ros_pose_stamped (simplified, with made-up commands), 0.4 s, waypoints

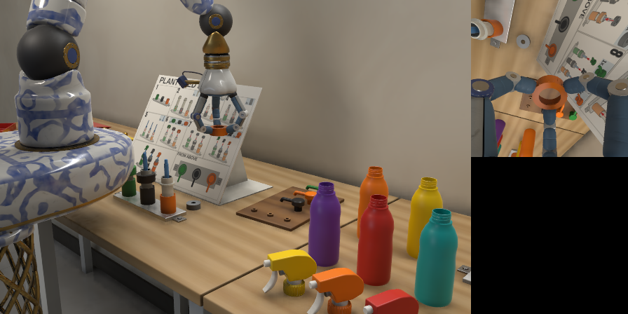R 413 -85 171, 1 0 -100, 99 -11 1, 38, tips 0 -27 132, 24 14 132, -23 14 132. Base. Camera -373 -953 435, 67 69 -27, 72 -70 -1
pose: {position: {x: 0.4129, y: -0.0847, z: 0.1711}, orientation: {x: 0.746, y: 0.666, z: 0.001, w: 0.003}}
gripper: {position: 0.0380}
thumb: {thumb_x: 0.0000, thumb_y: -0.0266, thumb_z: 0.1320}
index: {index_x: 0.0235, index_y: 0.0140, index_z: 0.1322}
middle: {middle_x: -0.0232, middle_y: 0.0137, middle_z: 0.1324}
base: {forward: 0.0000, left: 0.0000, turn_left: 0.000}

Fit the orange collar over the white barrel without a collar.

pose: {position: {x: 0.4118, y: -0.0737, z: 0.1680}, orientation: {x: 0.746, y: 0.666, z: 0.002, w: 0.001}}
gripper: {position: 0.0360}
thumb: {thumb_x: 0.0000, thumb_y: -0.0256, thumb_z: 0.1320}
index: {index_x: 0.0228, index_y: 0.0142, index_z: 0.1313}
middle: {middle_x: -0.0222, middle_y: 0.0127, middle_z: 0.1324}
base: {forward: -0.0002, left: 0.0000, turn_left: 0.000}
